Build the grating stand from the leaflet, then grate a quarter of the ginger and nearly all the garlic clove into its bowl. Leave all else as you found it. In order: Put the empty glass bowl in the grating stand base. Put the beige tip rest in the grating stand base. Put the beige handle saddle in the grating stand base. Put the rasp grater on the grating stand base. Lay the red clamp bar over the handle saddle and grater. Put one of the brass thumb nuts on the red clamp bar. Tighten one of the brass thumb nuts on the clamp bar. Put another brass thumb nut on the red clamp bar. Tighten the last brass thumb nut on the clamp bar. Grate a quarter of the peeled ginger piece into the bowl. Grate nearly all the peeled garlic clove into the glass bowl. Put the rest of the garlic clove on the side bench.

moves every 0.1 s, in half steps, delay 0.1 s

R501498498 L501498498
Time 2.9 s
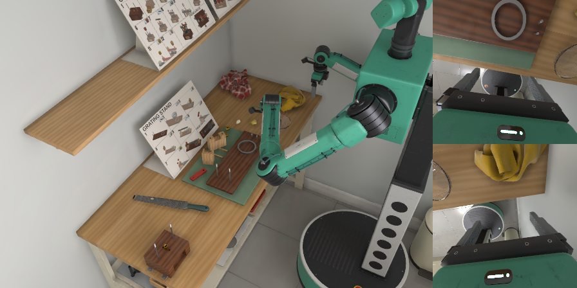C544 R610833688499600499549501587110e692813658 L542836605500600501549499587110e535790512

L501486498
L501468498
L501454498
L502452497
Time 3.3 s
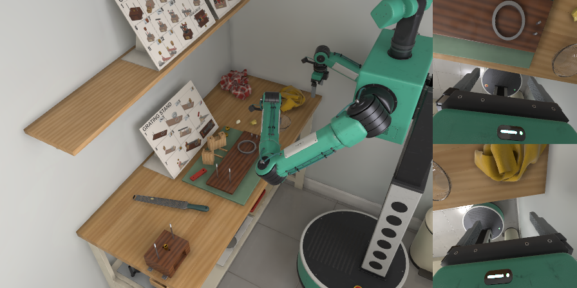C544 R610833688499600499549501587110e692813658 L542832605500600501549499587110e534789512

L501464498
L501482498
hold
hold
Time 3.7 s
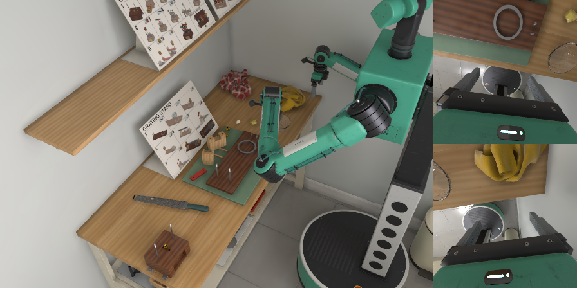C544 R610833688499600499549501587110e692813658 L542826605500600501549499587110e532787513

hold
hold
L502498497
hold
L500498496
L500498496
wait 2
B501503500
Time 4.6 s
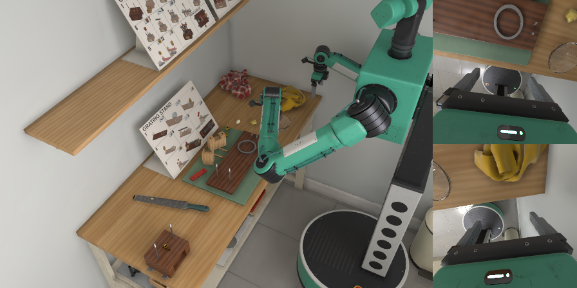C544 R610833688499600499549501587110e692813658 L542826605500600501549499587110e532787513

B503510500
B506520499
B509530499
B512539498
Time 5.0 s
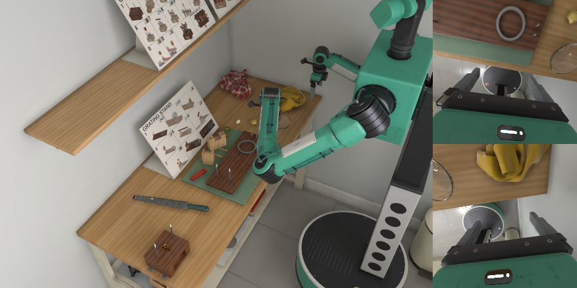C544 R609833686499600499549501587110e689813655 L540826603500600500549500587110e529787510

B514547498
B516555498
B518560498
B519563498
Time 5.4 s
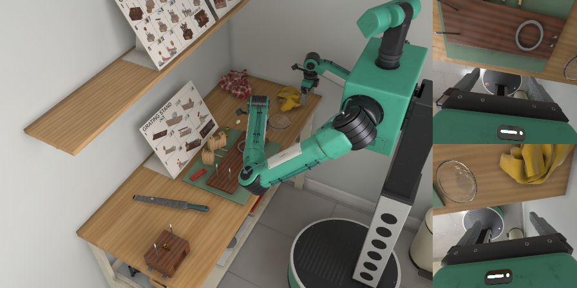C544 R593833671499600499550501587110e675813641 L524826589500600501549499587110e515787496

B520566498
B520567497
B520566497
B519563498
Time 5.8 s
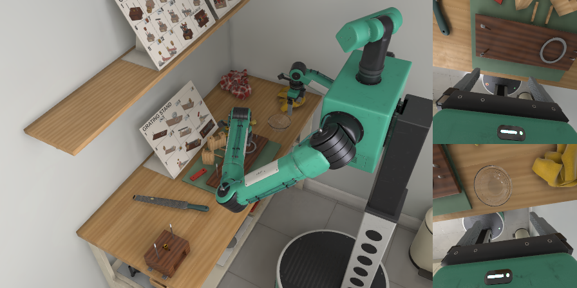C544 R573833652499600499551501586110e655813621 L504826570500600501550499587110e493787478

B518560498
B516554498
B514547498
B512538499
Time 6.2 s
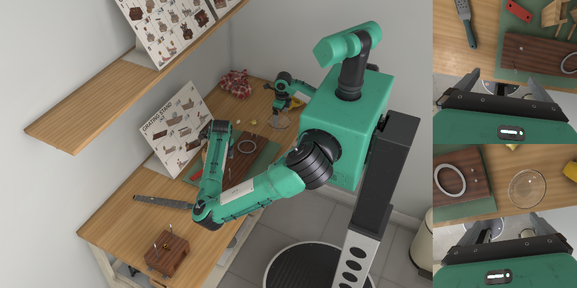C544 R555833634499600499551501586110e636813603 L485826552500600501551499586110e474787461

B509529499
B506519499
B503509500
hold
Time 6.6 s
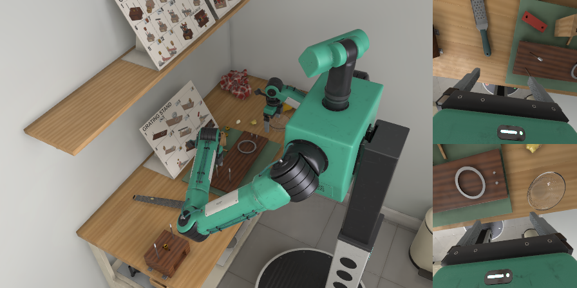C544 R545833625500600500552501586110e627813594 L475826543501600501551499586110e464787452

hold
hold
hold
hold
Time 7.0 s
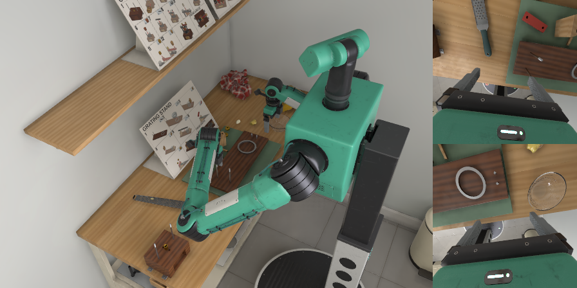C544 R545833625499600499551501586110e626813593 L475826544500600501551499586110e463787452

R507506504505492498460e517484523
R517518514510484494460e540466544
R530534528518474492460e561444564
R539546537525464491460e568440559
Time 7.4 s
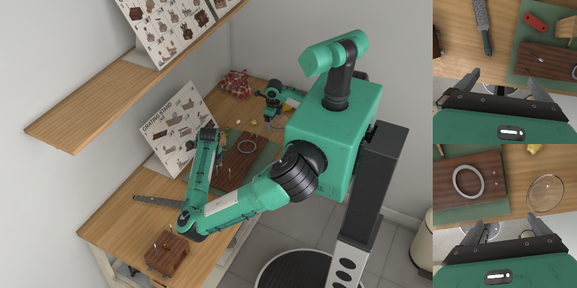C544 R546835626501600503546497588089e630809598 L474826543500600501551499586110e463787452

R542550541530458491468e564446541
R540550540531458494500
R535546537528460495500
R530540532524464497500
